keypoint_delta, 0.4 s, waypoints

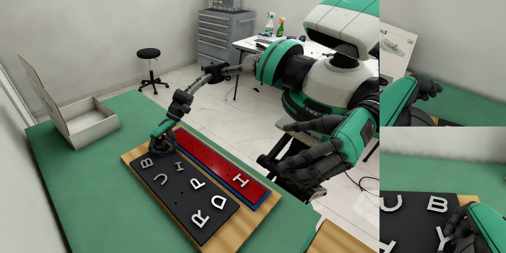R -98 545 523, 13 90 -41, -96 0 -30, 13, tips 17 27 106, 17 66 107, 6 43 73, -10 40 65, -21 39 58. L 187 268 278, -74 58 34, 40 -4 92, 96, tips 15 12 123, 21 -106 124, 4 -106 125, -13 -107 122, -28 -104 102. Camera 573, 0 62 79, 100 1 0

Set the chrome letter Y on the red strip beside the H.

R500486500488499496512499504t500504499i501495499m500500496r500500496l501500497 L500500500
